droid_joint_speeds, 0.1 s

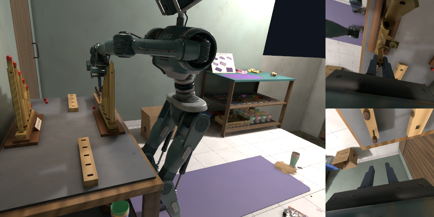R joints 81 69 -94 113 -122 105 -47, 400 -436 160, 0 -57 -82, 100 0 -1, 31. L joints 91 -6 -99 79 -88 82 -3, 398 -118 152, 0 0 -100, 100 2 0, 15. Torso joints 428. Base. Camera 563 1011 456, -40 -85 -33, -91 40 8

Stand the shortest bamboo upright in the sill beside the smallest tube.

[0.00, 0.00, 0.00, 0.00, 0.00, 0.00, 0.00, 0.71, 0.00, 0.00, 0.00, 0.00, 0.00, 0.00, 0.01, 0.71, -0.001, 0.000, 0.000, 0.00]
